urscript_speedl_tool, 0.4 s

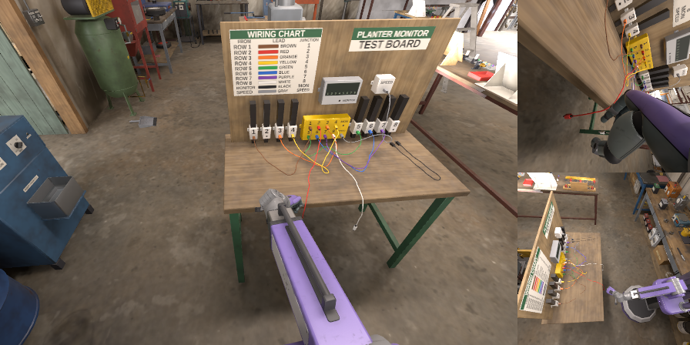R 153 806 615, 44 89 -15, 31 1 95, 14, tips 14 25 122, 15 71 123, 6 36 87, -9 32 79, -18 32 70. Base. Camera 1692, 0 67 74, 100 0 0

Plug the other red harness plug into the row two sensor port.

speedl(in_tool([0.128, 0.049, 0.207, -0.52, -0.89, -0.63]), a=5)
rq_move(217)
set_thumb([0.000, 0.000, 0.000])
set_index([0.000, 0.000, 0.000])
set_middle([0.000, 0.000, 0.000])
set_ring([0.000, 0.000, 0.000])
set_little([0.000, 0.000, 0.000])
set_base([0.000, 0.000, 0.000])
